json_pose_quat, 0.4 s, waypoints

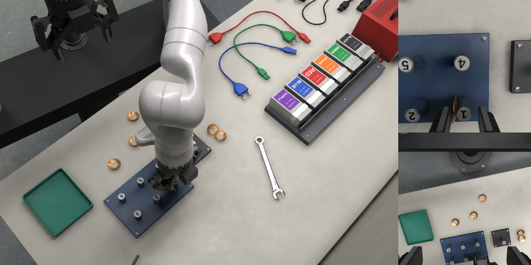R 371 -60 325, 0 0 -100, 0 100 0, 85. L 597 2 60, 0 0 -100, -18 98 0, 31. Camera 901 -167 903, -39 29 -87, 54 84 4
{"right": {"position": [0.371, -0.060, 0.325], "rotation": [0.000, 0.000, -1.000, 0.000], "gripper": 0.085}, "left": {"position": [0.597, 0.002, 0.060], "rotation": [0.000, -0.089, 0.996, 0.002], "gripper": 0.031}}

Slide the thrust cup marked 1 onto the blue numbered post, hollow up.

{"right": {"position": [0.371, -0.059, 0.325]}, "left": {"position": [0.598, -0.001, 0.074], "rotation": [0.000, -0.130, 0.992, 0.002], "gripper": 0.047}}
